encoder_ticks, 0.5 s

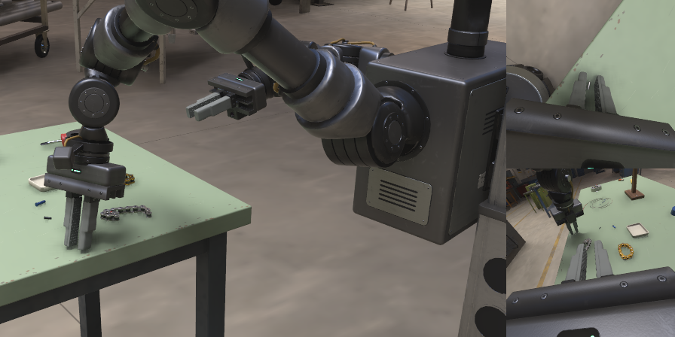R joints 84 -3 -78 105 -25 -23 92, 404 289 138, 9 97 -21, 100 -9 0, 14. L joints -13 132 -9 119 -61 15 -126, 337 592 14, -8 25 -97, 95 32 0, 14. Torso joints 543. Camera -474 1112 503, 62 -69 -37, -73 -68 4
3000,2016,1162,3243,1760,1791,3094,14,1897,3551,1940,3398,1356,2224,612,14,543

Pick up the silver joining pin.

3000,2016,1162,3242,1761,1791,3093,14,1894,3550,1941,3396,1356,2224,616,7,543
